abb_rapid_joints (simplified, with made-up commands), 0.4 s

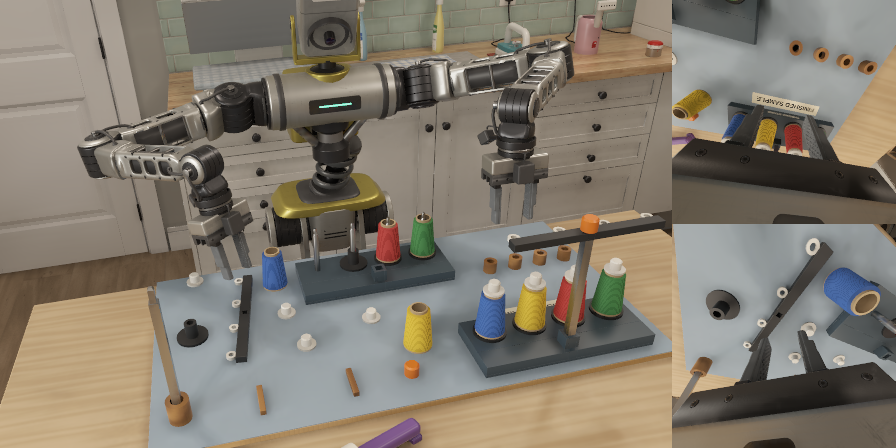R joints 67 72 -63 122 85 -84 9, 401 -267 1006, 19 16 -97, -64 77 0, 38. L joints 115 53 -109 100 -79 85 -135, 471 260 1074, 10 0 -99, 0 100 0, 56. Torso joints 450. Base. Camera 1401 -266 1652, -85 17 -50, 22 98 -4
T_ROB_R: MoveAbsJ [67.3,71.6,-63.4,121.5,84.7,-83.6,8.6], v10, fine, tool0;
T_ROB_R: g_MoveTo 38.2;
T_ROB_L: MoveAbsJ [115.1,52.6,-108.9,99.5,-79.3,85.0,-135.2], v10, fine, tool0;
T_ROB_L: g_MoveTo 55.6;
Set_torso [450.4];
Set_base [0.0,0.0,0.0];

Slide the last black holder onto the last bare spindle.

T_ROB_R: MoveAbsJ [61.8,78.5,-63.3,110.3,85.3,-74.7,-1.6], v300, fine, tool0;
